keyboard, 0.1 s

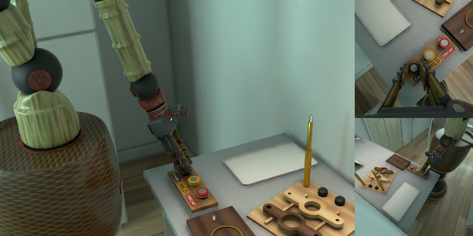R -35 754 1155, 36 93 -11, -28 0 -96, 33. Camera 1584, -4 46 89, 100 8 0

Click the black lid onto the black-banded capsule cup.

> x5
